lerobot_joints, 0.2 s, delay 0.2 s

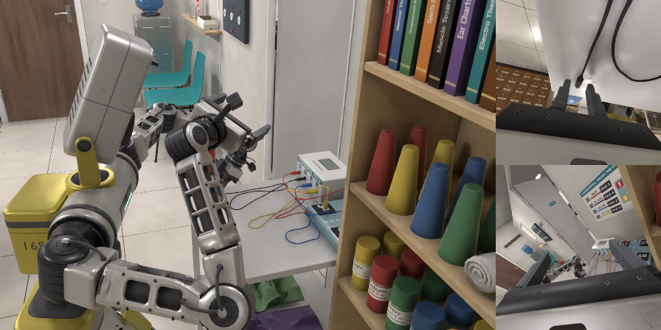R joints 81 17 -29 124 -119 74 59, 370 42 1301, 49 87 -7, 77 -47 -42, 110. L joints 101 80 -118 86 -74 106 22, 283 472 862, -55 -17 -82, 29 -96 0, 30. Torso joints 359. Base. Camera 347 -863 1635, 3 89 -45, 100 -4 1
{"right_j1.pos": 81.2, "right_j2.pos": 16.5, "right_j3.pos": -29.4, "right_j4.pos": 124.2, "right_j5.pos": -118.8, "right_j6.pos": 74.3, "right_j7.pos": 59.1, "right_grip.pos": 100, "left_j1.pos": 100.8, "left_j2.pos": 79.5, "left_j3.pos": -117.9, "left_j4.pos": 85.8, "left_j5.pos": -73.7, "left_j6.pos": 105.7, "left_j7.pos": 21.9, "left_grip.pos": 27, "t1.pos": 358.7, "forward.pos": 0.0, "left.pos": 0.0, "turn_left.pos": 0.0}

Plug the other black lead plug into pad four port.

{"right_j1.pos": 81.2, "right_j2.pos": 16.5, "right_j3.pos": -29.4, "right_j4.pos": 124.2, "right_j5.pos": -118.8, "right_j6.pos": 74.3, "right_j7.pos": 59.1, "right_grip.pos": 100, "left_j1.pos": 99.9, "left_j2.pos": 79.3, "left_j3.pos": -118.1, "left_j4.pos": 85.5, "left_j5.pos": -73.6, "left_j6.pos": 104.5, "left_j7.pos": 21.8, "left_grip.pos": 27, "t1.pos": 358.7, "forward.pos": 0.0, "left.pos": 0.0, "turn_left.pos": 0.0}
